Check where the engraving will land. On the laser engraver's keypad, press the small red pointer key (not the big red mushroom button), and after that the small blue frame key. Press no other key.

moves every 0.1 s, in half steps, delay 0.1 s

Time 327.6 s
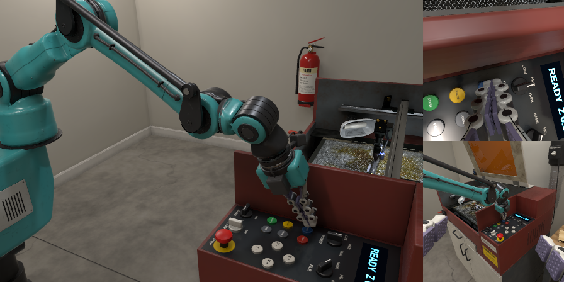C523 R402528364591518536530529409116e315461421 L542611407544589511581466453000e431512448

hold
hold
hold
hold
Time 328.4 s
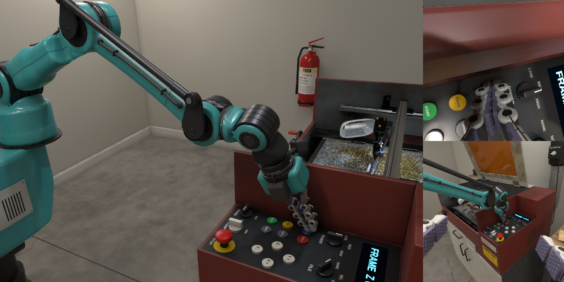C523 R402528364591518536530529409116e315461421 L543613407544589511581465453000e432513448

L497482501
L494460500
L484430492
L467406484
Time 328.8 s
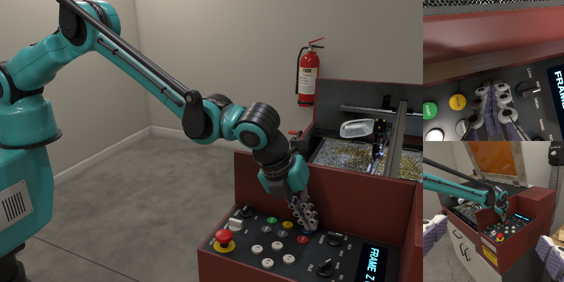C523 R402528364591518536530530409116e315461421 L542609407544589511581466453000e430510448

L447390470
L431384463500500500540
L419384454500500500540
L414388450500500500540
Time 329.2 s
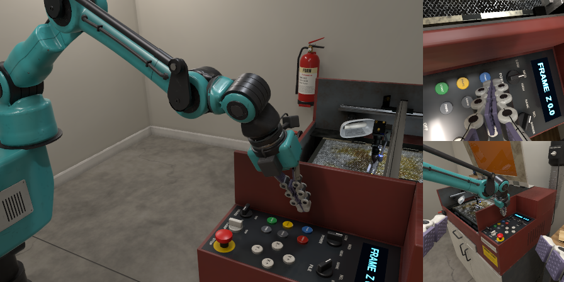C523 R402528364591518536530529409116e315461421 L533592401544589510581466453018e422498449

L415398453500500500540
L422412457500500500540
L438432465500500500540
L456452476500500500540
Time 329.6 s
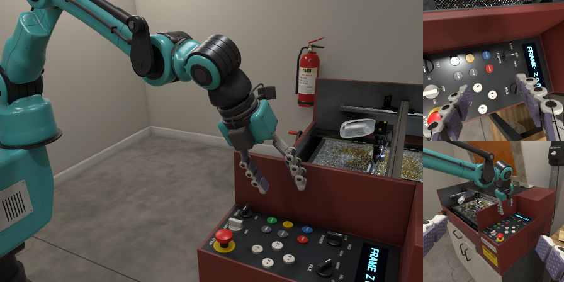C523 R402528364591518536530529409116e315461421 L520577394544589511581466453093e412488449

L473472486
hold
hold
hold
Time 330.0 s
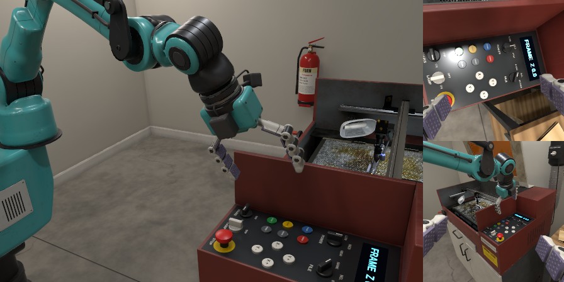C523 R402528364591518536530530409116e315461421 L517574392544589511581466453116e410486449

hold
hold
hold
hold
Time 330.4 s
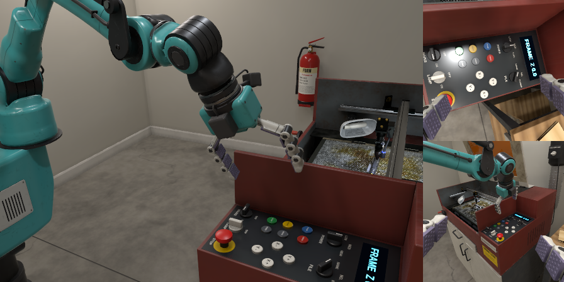C523 R402528364591518536530529409116e315461421 L517574392544589511581466453116e410486449

hold
hold
hold
hold
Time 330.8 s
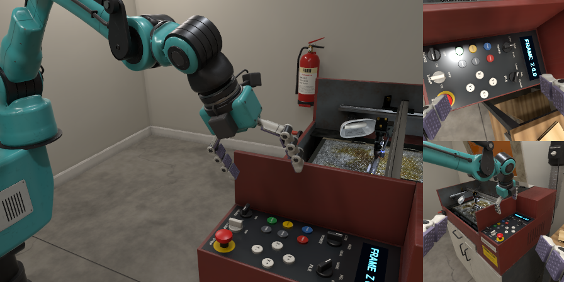C523 R402528364591518536530529409116e315461421 L517574392544589511581466453116e410486449

hold
hold
hold
hold
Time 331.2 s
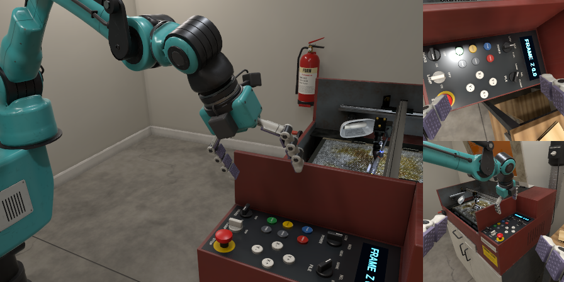C523 R402528364591518536530530409116e315461421 L517574392544589511581466453116e410486449

hold
hold
hold
hold
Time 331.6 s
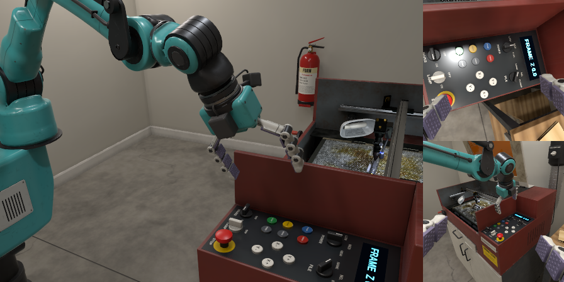C523 R402528364591518536530530409116e315461421 L517574392544589511581466453116e410486449

hold
hold
hold
hold
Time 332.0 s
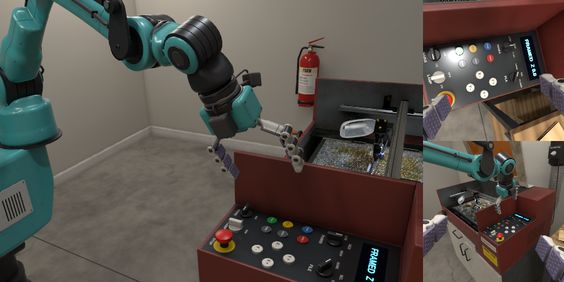C523 R402528364591518536530530409116e315461421 L517574392544589511581466453116e410486449

hold
hold
hold
hold
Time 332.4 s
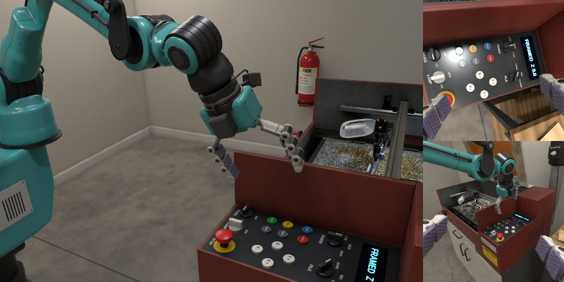C523 R402528364591518536530530409116e315461421 L517574392544589511581466453116e410486449

hold
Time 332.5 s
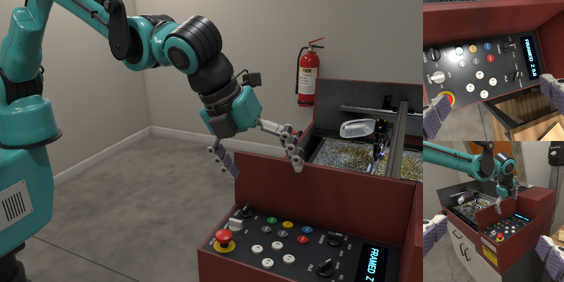C523 R402528364591518536530530409116e315461421 L517574392544589511581466453116e410486449

hold
hold
hold
hold
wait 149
done
